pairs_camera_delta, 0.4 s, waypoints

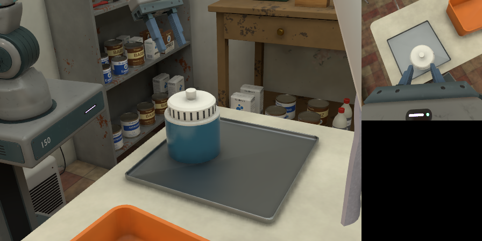R -22 -173 937, 36 93 2, -80 32 -51, 45. Camera 525, -6 -89 -45

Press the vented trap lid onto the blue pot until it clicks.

done
